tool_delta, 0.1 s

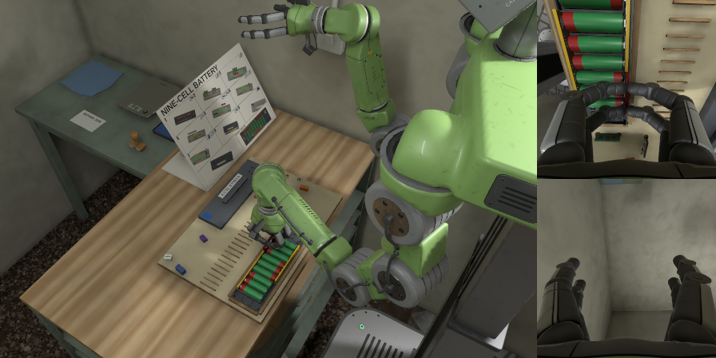R -19 570 1048, -84 18 51, -52 0 -85, 126, tips 18 -74 147, 18 74 147, -18 74 147, -18 -74 147. L -2 1077 730, 0 100 0, -85 0 52, 0, tips 18 8 131, 18 -7 131, -18 -7 131, -18 8 131. Base. Camera 1120, 0 75 67, 100 0 0

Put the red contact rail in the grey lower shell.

R500500500 L500500501500500500500t500495497i500509495m500508495r500492495 B500500500
